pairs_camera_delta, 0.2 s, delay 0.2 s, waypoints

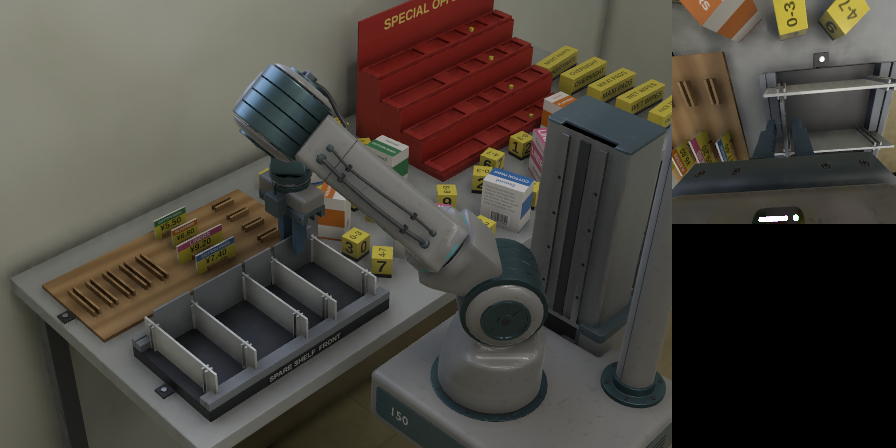R -73 30 1741, 0 81 59, 69 43 -59, 20. Base. Camera 1115, 0 -81 -58

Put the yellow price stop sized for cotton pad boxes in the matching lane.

position x=+0 y=-17 z=-12 rotation rx=-0.2 ry=-0.3 rz=+0.2 | base forward=+0 left=+0 turn_left=+0.0
